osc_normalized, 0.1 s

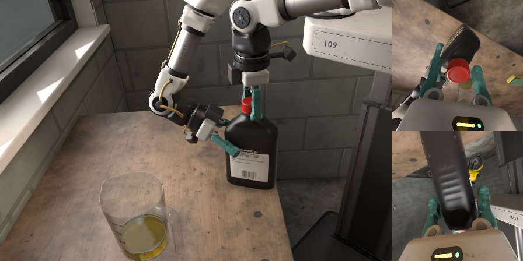R 409 -178 120, -42 78 -47, -88 -48 0, 72. L 393 -153 213, 0 0 -100, 58 82 0, 56. Camera 872 238 579, -52 -64 -56, -73 68 -9

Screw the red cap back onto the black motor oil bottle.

[0.000, 0.000, 0.000, 0.000, 0.000, 0.000, -1.00, 0.000, 0.000, 0.000, 0.000, 0.000, 0.000, -0.54]
